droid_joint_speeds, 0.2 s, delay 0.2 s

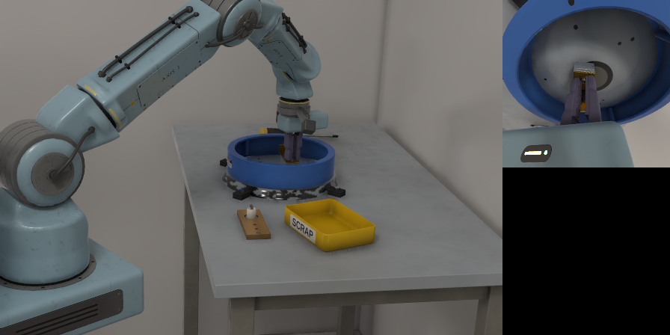R joints 6 54 26 73 -43 69 -74, 684 81 65, -2 0 -100, -98 21 1, 7. Torso joints 458. Camera -506 -1114 609, 63 70 -32, 75 -66 3

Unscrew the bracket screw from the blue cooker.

[0.16, 0.06, 0.31, 0.00, -0.30, 0.11, -1.83, 0.99, 0.000]
